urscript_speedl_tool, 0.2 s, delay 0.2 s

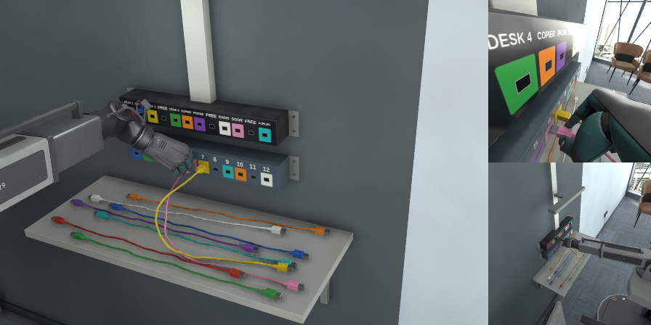R -182 668 1288, 24 86 46, 88 1 -47, 0, tips 15 35 121, 16 58 122, 7 32 70, -8 29 63, -17 31 56. Base. Camera 820, -2 46 89, 100 5 0

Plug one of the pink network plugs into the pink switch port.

speedl(in_tool([-0.023, 0.003, -0.014, 0.00, 0.00, 0.00]), a=5)
rq_move(255)
set_thumb([-0.003, -0.035, 0.029])
set_index([-0.010, 0.035, 0.025])
set_middle([0.000, 0.000, -0.006])
set_ring([0.000, 0.000, 0.000])
set_little([0.000, 0.000, 0.000])
set_base([0.000, 0.000, 0.00])
